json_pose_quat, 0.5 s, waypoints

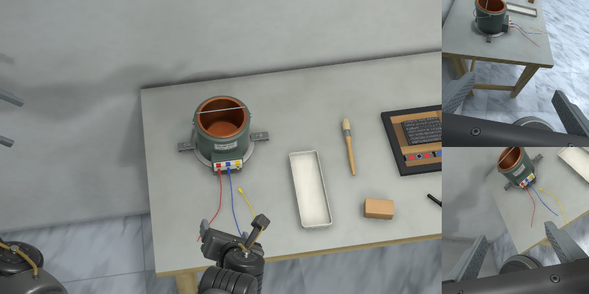R 376 -523 330, 57 49 -66, 29 -87 -40, 81. L 418 60 316, 32 -72 -62, -90 -43 4, 110. Camera -135 -824 1567, 47 27 -84, 45 -89 -4
{"right": {"position": [0.376, -0.523, 0.330], "rotation": [0.244, -0.908, -0.068, -0.333], "gripper": 0.081}, "left": {"position": [0.418, 0.060, 0.316], "rotation": [0.248, 0.767, -0.472, 0.358], "gripper": 0.110}}

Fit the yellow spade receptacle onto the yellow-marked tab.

{"right": {"position": [0.480, -0.503, 0.234], "rotation": [0.242, -0.867, -0.222, -0.375], "gripper": 0.056}, "left": {"position": [0.418, 0.059, 0.316], "rotation": [0.248, 0.767, -0.472, 0.357]}}
